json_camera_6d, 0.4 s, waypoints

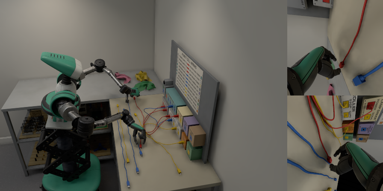R -23 322 1611, 5 96 -27, 100 -4 5, 18, tips 15 24 124, 15 70 126, 6 44 74, -10 40 66, -21 39 59. L -81 8 2177, -11 28 95, -99 8 -14, 17, tips 15 -25 125, 15 -70 125, 6 -43 74, -10 -40 66, -22 -39 59. Base. Camera 1091, -1 -88 -48
{"right": {"position": [-0.023, 0.322, 1.611], "rotation": [-0.039, 0.272, 0.961, 0.998, -0.035, 0.050], "gripper": 0.018, "thumb": [0.015, 0.024, 0.124], "index": [0.015, 0.070, 0.126], "middle": [0.006, 0.044, 0.074], "ring": [-0.010, 0.040, 0.066], "little": [-0.021, 0.039, 0.059]}, "left": {"position": [-0.081, 0.008, 2.177], "rotation": [0.116, 0.956, -0.271, -0.987, 0.082, -0.135], "gripper": 0.017, "thumb": [0.015, -0.025, 0.125], "index": [0.015, -0.070, 0.125], "middle": [0.006, -0.043, 0.074], "ring": [-0.010, -0.040, 0.066], "little": [-0.022, -0.039, 0.059]}, "base": [0.000, 0.000, 0.000]}

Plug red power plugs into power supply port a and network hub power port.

{"right": {"position": [-0.021, 0.327, 1.613], "rotation": [-0.023, 0.272, 0.962, 0.999, -0.024, 0.031], "gripper": 0.014, "thumb": [0.015, 0.025, 0.124], "index": [0.015, 0.067, 0.125], "middle": [0.006, 0.043, 0.074], "ring": [-0.010, 0.040, 0.065], "little": [-0.021, 0.039, 0.059]}, "left": {"position": [-0.084, 0.013, 2.179], "rotation": [0.108, 0.956, -0.272, -0.989, 0.076, -0.124], "gripper": 0.016, "thumb": [0.014, -0.024, 0.124], "index": [0.015, -0.070, 0.125], "middle": [0.006, -0.043, 0.073], "ring": [-0.010, -0.041, 0.065], "little": [-0.021, -0.039, 0.059]}, "base": [0.000, 0.000, 0.000]}
